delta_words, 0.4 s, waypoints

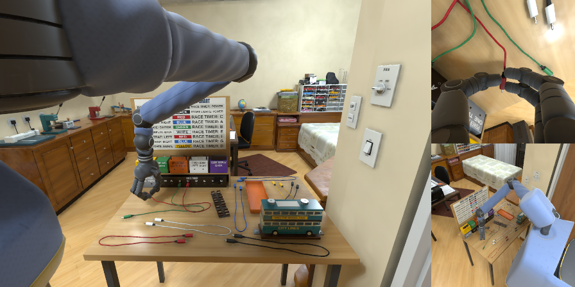R -313 504 792, -5 100 4, -64 0 -77, 4, tips 0 -14 159, 15 11 160, -15 14 161. Base. Camera 556, -1 31 95, 100 2 0

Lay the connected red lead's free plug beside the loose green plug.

R left 28 near 54 ccw 28 close 4t500511493i500492495m500489494 B500500500
